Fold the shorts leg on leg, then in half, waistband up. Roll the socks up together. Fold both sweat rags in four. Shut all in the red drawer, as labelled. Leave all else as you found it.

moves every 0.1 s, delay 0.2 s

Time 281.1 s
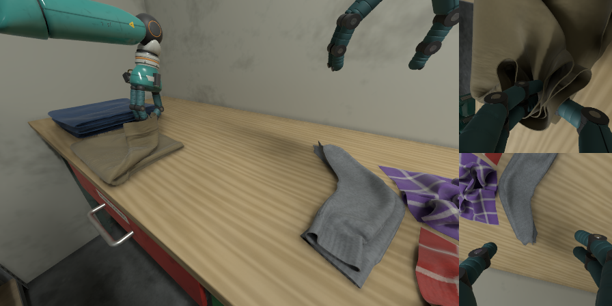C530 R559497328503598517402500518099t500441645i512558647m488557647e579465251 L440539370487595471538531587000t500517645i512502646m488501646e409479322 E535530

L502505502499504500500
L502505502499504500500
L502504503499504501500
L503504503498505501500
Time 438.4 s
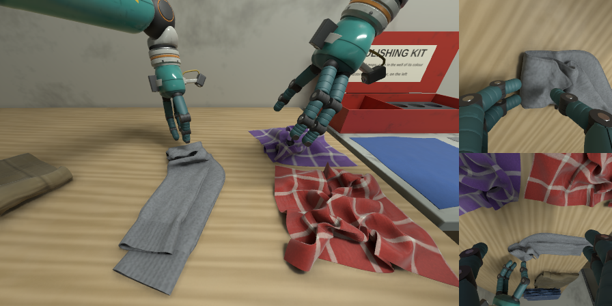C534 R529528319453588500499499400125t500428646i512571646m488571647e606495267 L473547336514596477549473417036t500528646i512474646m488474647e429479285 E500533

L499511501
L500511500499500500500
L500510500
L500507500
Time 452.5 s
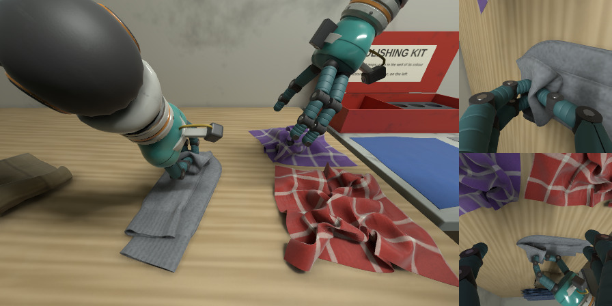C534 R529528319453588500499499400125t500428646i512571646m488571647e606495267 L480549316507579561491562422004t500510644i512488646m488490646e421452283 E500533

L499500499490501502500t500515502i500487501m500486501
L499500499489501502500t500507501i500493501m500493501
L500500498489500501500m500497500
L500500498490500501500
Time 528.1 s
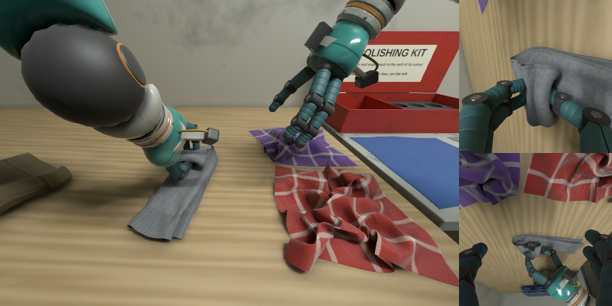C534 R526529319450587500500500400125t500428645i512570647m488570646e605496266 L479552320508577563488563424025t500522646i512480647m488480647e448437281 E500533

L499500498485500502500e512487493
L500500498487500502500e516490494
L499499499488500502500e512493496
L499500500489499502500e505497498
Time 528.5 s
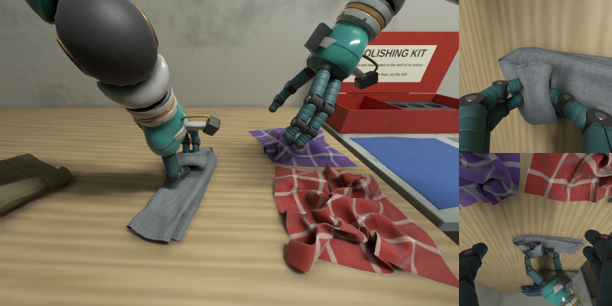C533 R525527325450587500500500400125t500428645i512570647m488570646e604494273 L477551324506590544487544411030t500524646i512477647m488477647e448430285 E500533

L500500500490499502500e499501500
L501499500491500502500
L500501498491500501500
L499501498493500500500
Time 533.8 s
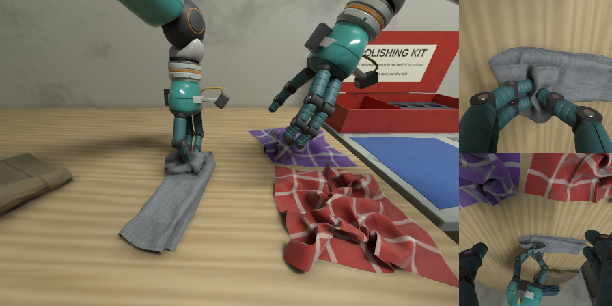C533 R525528321450587500500500400125t500428645i512570647m488570646e604496269 L478551322496597478487478403002t500509644i512490645m488491645e438453288 E500533

L500497498514500498500i500503499m500503499
L499497498514500498500t500498499i500503499m500503499
L499498498514501498500t500499500i500502500m500502500e500480493
L500498498514501498500t500500501i500501500m500501500e500483494
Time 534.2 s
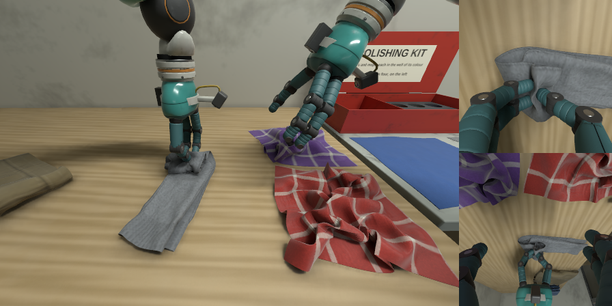C534 R526529319450587500500500400125t500428645i512570647m488570646e605496266 L479550320499600499486499401002t500509644i512490646m488490646e436443283 E500533

L500497498514500498500e502484494
L500497498514500498500e504486495
L500496499514500498500e502489496
L499498498514500498500e494499499
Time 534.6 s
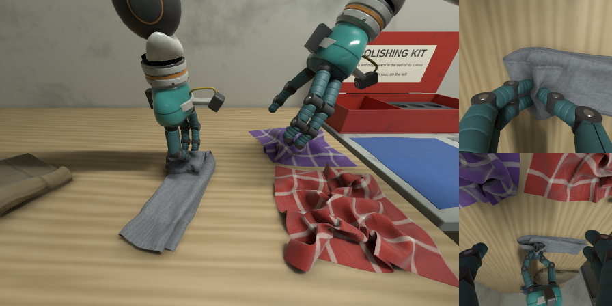C533 R525527325450587500500500400125t500428645i512570647m488570646e604494273 L477547326503597523486523404003t500511645i512490646m488490646e436431286 E500533

L500497499514500498500t500500499i500501500e483508501
L501496499515500498500m500501500e476516503
L500498499515500498500t500501500e475522505
L500499499515500497500
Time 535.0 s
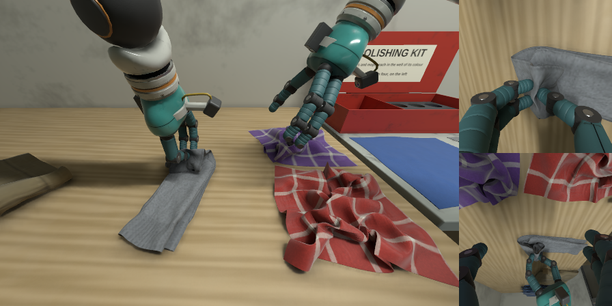C533 R525528321450587500500500400125t500428645i512570647m488570646e604495269 L477547321505592540486540409004t500511645i512490646m488490646e432433281 E500533

L500498499515500497500t500500501
L500499499514500498500t500499500
L500500498514500498500
L500501498514500498500
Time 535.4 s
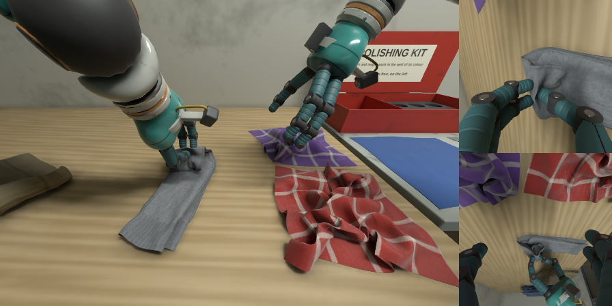C534 R526529319450587500500500400125t500428645i512570647m488570646e605496266 L479547318508581559488559420005t500512645i512490647m488491647e425442281 E500533

L500501498513500498500
L500500498509500499500
hold
hold
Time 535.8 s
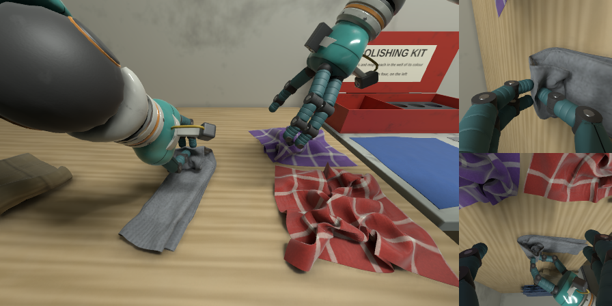C534 R526529319450587500500500400125t500428645i512570647m488570646e605496266 L479546318510567574490574434004t500511645i512490647m488491647e424451283 E500533

hold
hold
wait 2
L500503498499501500500
L500506496498501499500
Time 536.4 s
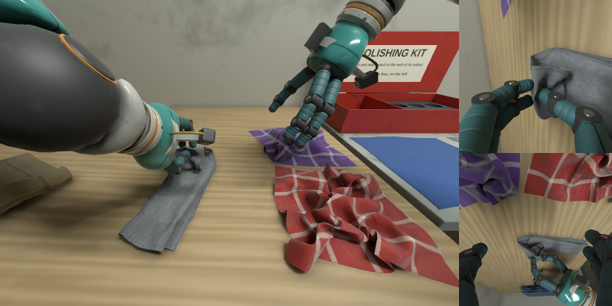C534 R526529319450587500500500400125t500428645i512570647m488570646e605496266 L479546318510565576490576436004t500511645i512490647m488491647e424452284 E500533

L499507495498500500500
L500506495498500500500
L500505494497500500500
L499505494
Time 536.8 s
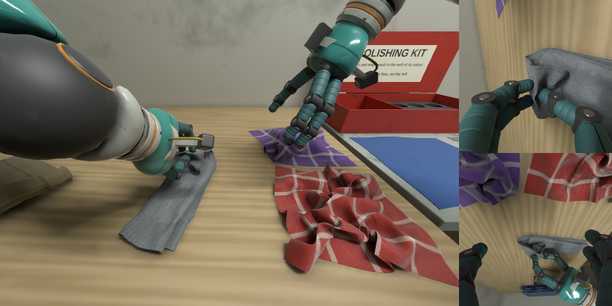C534 R526529319450587500500500400125t500428645i512570647m488570646e605496266 L479549316511567574490575434004t500511645i512490647m488491647e424454284 E500533

L499505494498500501500
L499505494497500501500
L499504494
L499504494498500500500
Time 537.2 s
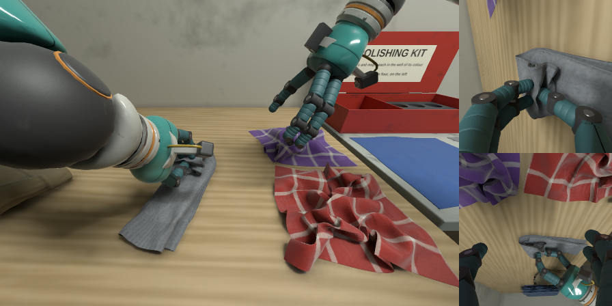C534 R526529319450587500500500400125t500428645i512570647m488570646e605496266 L478551313511569572490572432004t500511645i512490647m488491647e424454284 E500533

L499504493497500500500
L499503494
L499502496499500500500
hold
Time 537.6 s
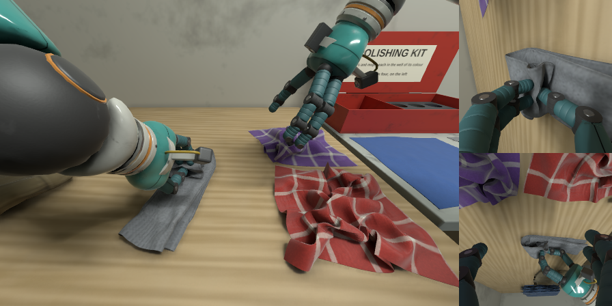C534 R526529319450587500500500400125t500428645i512570647m488570646e605496266 L478552311511572569490570429004t500511645i512490647m488491647e423455284 E500533

L500500500
hold
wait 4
L499501499493499502500
L499501498486499503500t500501500i500499500m500498500e505478497
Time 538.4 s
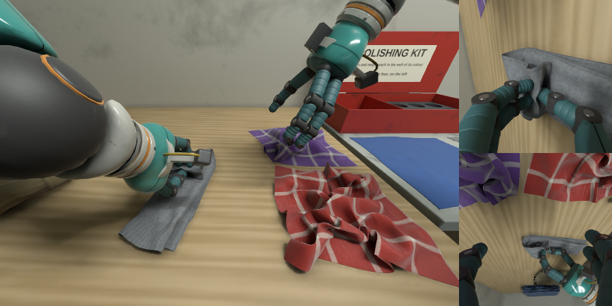C534 R526529319450587500500500400125t500428645i512570647m488570646e605496266 L478553310511572569490570429004t500511645i512490647m488491647e423455284 E500533

L500500498484500503500t500504500i500496500m500495500
L500500498483500503500t500506500i500494500m500493500
L499500499483500502500i500494500m500494500
L499499500483500502500i500495500m500495500e505482496
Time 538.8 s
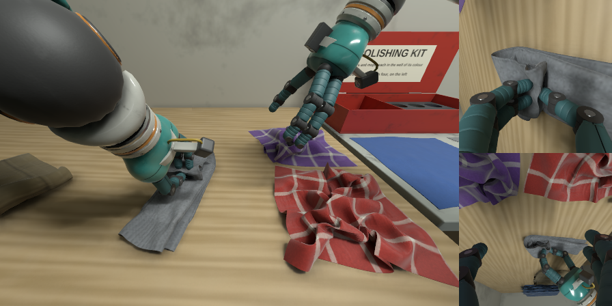C533 R525527325450587500500500400125t500428645i512570647m488570646e604494273 L476551315507584554488554417009t500514645i512487647m488488647e423446289 E500533

L499498500483499503500t500502500e503489497
L500498501484499503500m500498500e500495499
L501498501484500502500e498501500
L500499501483500502500
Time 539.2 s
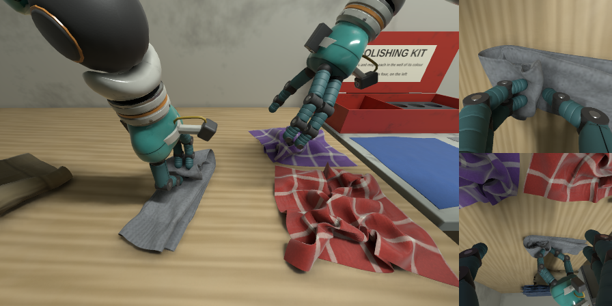C534 R526529319450587500500500400125t500428645i512570647m488570646e605496266 L477553308503596529487529405019t500518645i512482647m488482647e427440281 E500533

L500497502483500502500m500501500
L500498501483500503500i500501500
L500497501483500503500
L500497501483500502500m500501500
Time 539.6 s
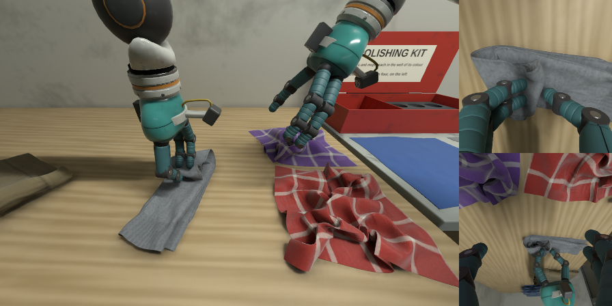C534 R526529319450587500500500400125t500428645i512570647m488570646e605496266 L477552309501600508486508401020t500518645i512481647m488482647e426442282 E500533

L500498501483500502500i500501500
L500498502483500502500i500501500
L501498502484500502500i500501500
L501498502485500502500
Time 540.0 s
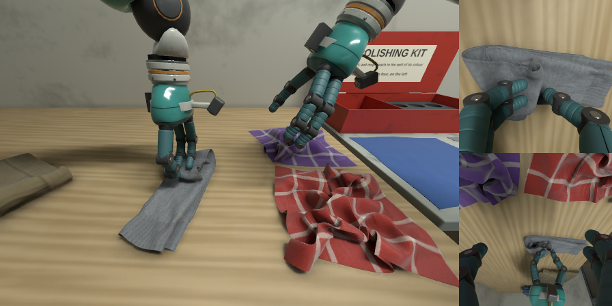C534 R526529319450587500500500400125t500428645i512570647m488570646e605496266 L477550309497598483486483402019t500518645i512482647m488483647e427450284 E500533

L501498501491500501500
L500499500497500501500
L499500500
L500501500500500500500
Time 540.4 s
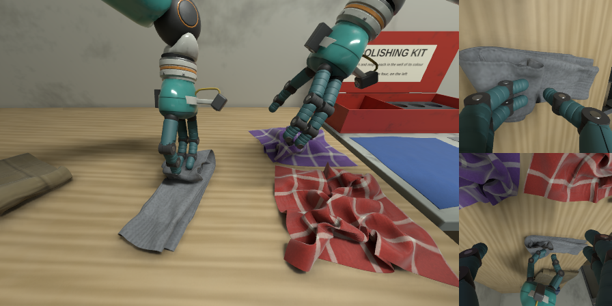C533 R525528321450587500500500400125t500428645i512570647m488570646e604495269 L476549311495594466487466407018t500518645i512483647m488483647e431457287 E500533

hold
L500500501501500500500t500504500i500495500m500496500
L500497502505500499500t500513500i500487500m500487500
L500495504509500498500t500521500i500479500m500479500
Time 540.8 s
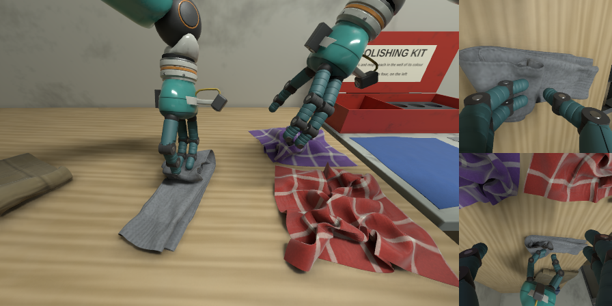C534 R526529319450587500500500400125t500428645i512570647m488570646e605496266 L478550309495594466487466407018t500518645i512483647m488483647e432458286 E500533

L500495506511500498500t500517500
L500496507511500498500
L501498508510500499500e498487497
L501499508508500499500e501489498
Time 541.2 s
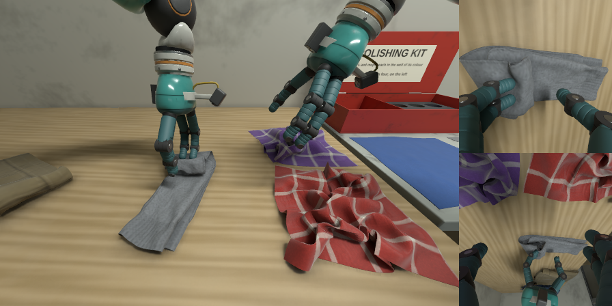C534 R526529319450587500500500400125t500428645i512570647m488570646e605496266 L478548312498598481486480403058t500538645i512463647m488463647e428452284 E500533

L502500508508500499500e500492498
L501501508508500499500
L501499509508500499500
L501500508507500499500
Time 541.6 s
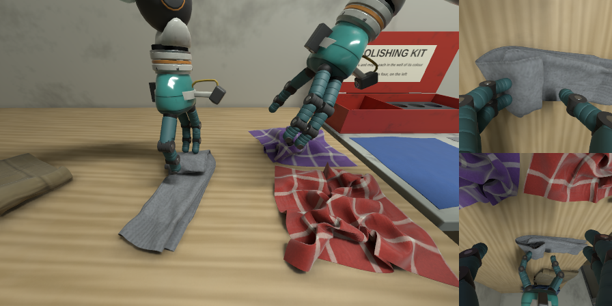C533 R525528321450587500500500400125t500428645i512570647m488570646e604496269 L477547317499600491486491401060t500539645i512462647m488462646e427448285 E500533

L501501506508500499500
L500502504510500499500
L500502503511500498500
L500503502510500498500
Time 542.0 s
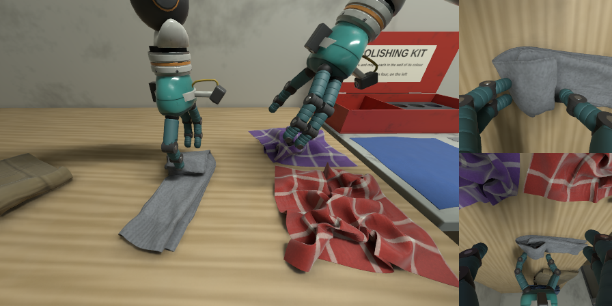C533 R525527325450587500500500400125t500428645i512570647m488570646e604494273 L477546325501600506486506401060t500539645i512462647m488462646e426443289 E500533

L501503503504500499500
L501502503499500500500
L500502501
L500500500499500500500
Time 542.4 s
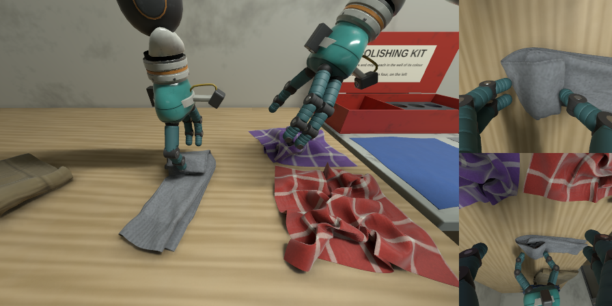C533 R525527325450587500500500400125t500428645i512570647m488570646e604494273 L478547327502599513486514402060t500539645i512462647m488462646e426442288 E500533

hold
L500500500
L500501500499500500500
L500502501494500502500
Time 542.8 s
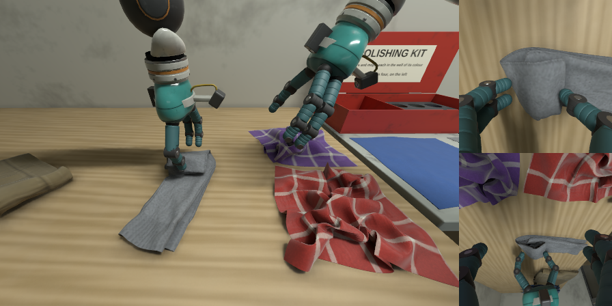C533 R525527325450587500500500400125t500428645i512570647m488570646e604494273 L478547327502599512486512402060t500539645i512462647m488462646e426443289 E500533

L500504502489500503500
L500505502486500502500
L500505502485500502500
L501505502485500502500
